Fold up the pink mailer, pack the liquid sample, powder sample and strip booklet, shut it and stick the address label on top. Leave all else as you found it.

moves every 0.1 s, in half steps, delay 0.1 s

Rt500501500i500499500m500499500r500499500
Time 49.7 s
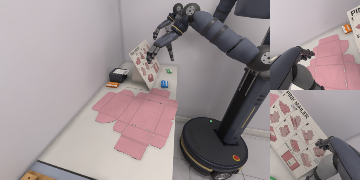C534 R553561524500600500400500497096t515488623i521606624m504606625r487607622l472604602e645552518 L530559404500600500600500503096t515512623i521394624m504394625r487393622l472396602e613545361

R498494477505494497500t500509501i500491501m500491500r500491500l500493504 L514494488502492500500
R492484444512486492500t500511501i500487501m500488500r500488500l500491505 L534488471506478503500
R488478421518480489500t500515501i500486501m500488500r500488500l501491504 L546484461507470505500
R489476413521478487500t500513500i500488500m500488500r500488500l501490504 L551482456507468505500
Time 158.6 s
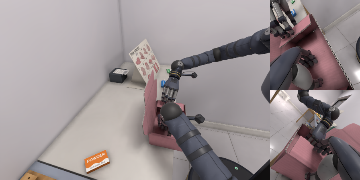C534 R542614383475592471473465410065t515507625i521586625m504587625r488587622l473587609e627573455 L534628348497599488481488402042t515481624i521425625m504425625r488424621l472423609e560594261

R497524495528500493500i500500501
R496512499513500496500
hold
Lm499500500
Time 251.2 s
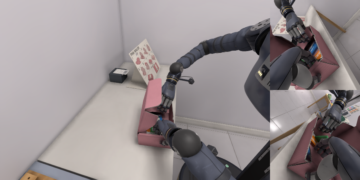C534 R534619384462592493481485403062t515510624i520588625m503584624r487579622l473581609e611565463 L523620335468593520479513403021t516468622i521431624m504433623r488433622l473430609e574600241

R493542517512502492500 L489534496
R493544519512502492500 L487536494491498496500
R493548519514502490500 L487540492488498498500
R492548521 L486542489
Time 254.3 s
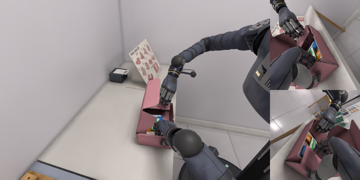C534 R537608385466594498479490403045t516519624i520580625m504578625r487578622l473579609e611560465 L524620334466592519479512403022t515468623i520430625m504433625r488437621l473434609e574600240

R508486465498530489500t500504500i500496500m500495500r500495500l500495500 L498508498t501500500r500501500
R507496473491532492500t499499501m500498500r500497500l500497500 Lt501501500
R503500484492520497500t499500501i501495500m500497500r500498500l500498500 Li501503500
R501502494t500501500i500498500m500499500 Lt500501500
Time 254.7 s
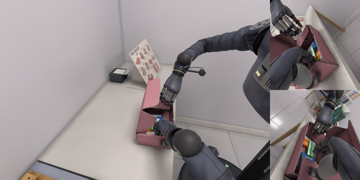C534 R539605378473596502459491409037t515522624i520575625m504574625r487573622l473575609e608564463 L523620334466592519479512403024t515470623i520430625m504432626r488437621l473434609e574600240

Rt500501500i500499500 Lm500499500
Rt500503499i500499500 L500500500500500500500t500502500i500504499m500501499
Rt500506499i500497500m500499500
Lt500499500i500506499m500503499l500502500
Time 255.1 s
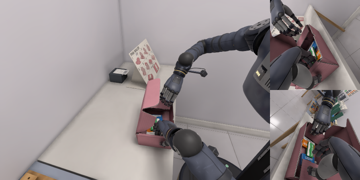C534 R539605378473596502458490410033t515524624i521572625m504573625r487572622l473574609e608564463 L523620334466592519479512403025t515472623i521431625m504432625r488438621l473434609e574600240

R500500500m500498500 Li500504500m500502500
Ri500498500m500498500 Li500504500
Rt500494501i500501500m500500501
R501502494498506500500 L498506498i500504499m500501500l500501500
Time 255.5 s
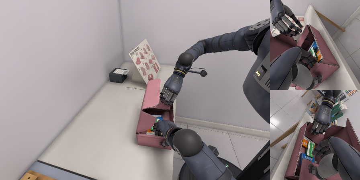C534 R539605378473596502458490410026t515529623i521569625m504570625r487572622l473574609e608563463 L523620334466592519479512403024t515472623i521432625m504434625r488438621l473436609e574600240

R502502488496514497500m500501500 L499510496498500500500
R503500482494522497500
R504498476491528496500
R505496472491532496500
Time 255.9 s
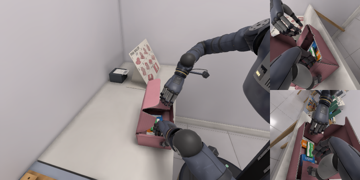C534 R540605375475597502447488416034t515523624i521571625m504571625r487572622l473574609e608568461 L523620334466592518479511403023t515471623i521432625m504434625r488438621l473437609e574600240

R507498471491534494500
R505498472491534494500
R503500474491534494500
R502500476493534493500
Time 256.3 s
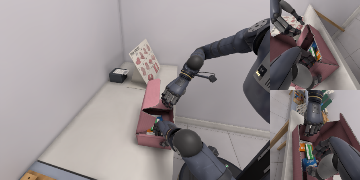C534 R542604369479598500427485433034t515523624i521571625m504571625r487572622l473574609e605576455 L523620334466592518479511403023t515471623i521432625m504434625r488438621l473437609e574600240

R502502478493534493500
R500504480495534493500
R497504481497534491500
R497506481498534489500
